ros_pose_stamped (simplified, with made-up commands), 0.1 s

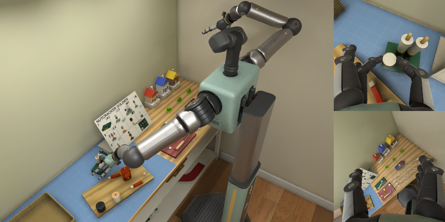R 401 -481 629, 63 -12 -77, -58 -73 -36, 126, tips 0 -75 145, 23 74 147, 0 74 147, -23 74 147. L 616 455 77, 65 32 -69, 43 -90 -2, 24, tips 0 22 144, 23 -80 145, 0 -20 146, -23 -77 145. Base. Camera -372 1019 1366, 48 -60 -64, -80 -60 -4
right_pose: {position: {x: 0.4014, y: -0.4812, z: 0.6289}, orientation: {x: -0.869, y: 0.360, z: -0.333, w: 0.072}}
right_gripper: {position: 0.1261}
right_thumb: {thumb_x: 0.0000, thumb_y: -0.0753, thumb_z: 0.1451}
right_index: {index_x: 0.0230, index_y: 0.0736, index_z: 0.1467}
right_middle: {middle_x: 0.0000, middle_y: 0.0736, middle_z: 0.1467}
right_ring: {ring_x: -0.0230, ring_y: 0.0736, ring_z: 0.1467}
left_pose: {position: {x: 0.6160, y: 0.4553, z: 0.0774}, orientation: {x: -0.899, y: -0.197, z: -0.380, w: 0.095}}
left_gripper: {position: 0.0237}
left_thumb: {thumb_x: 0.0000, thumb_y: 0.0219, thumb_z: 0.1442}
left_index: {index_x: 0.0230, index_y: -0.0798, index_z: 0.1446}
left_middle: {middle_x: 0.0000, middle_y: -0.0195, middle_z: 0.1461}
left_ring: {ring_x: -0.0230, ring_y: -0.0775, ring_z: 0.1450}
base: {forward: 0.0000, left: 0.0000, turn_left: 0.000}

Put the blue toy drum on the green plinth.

right_pose: {position: {x: 0.4018, y: -0.4810, z: 0.6288}, orientation: {x: -0.869, y: 0.360, z: -0.333, w: 0.072}}
left_pose: {position: {x: 0.6148, y: 0.4556, z: 0.0741}, orientation: {x: -0.898, y: -0.198, z: -0.380, w: 0.096}}
left_gripper: {position: 0.0090}
left_thumb: {thumb_x: 0.0000, thumb_y: -0.0027, thumb_z: 0.1332}
left_index: {index_x: 0.0230, index_y: -0.0794, index_z: 0.1448}
left_middle: {middle_x: 0.0000, middle_y: 0.0173, middle_z: 0.1259}
left_ring: {ring_x: -0.0230, ring_y: -0.0776, ring_z: 0.1449}
base: {forward: 0.0000, left: -0.0001, turn_left: 0.000}
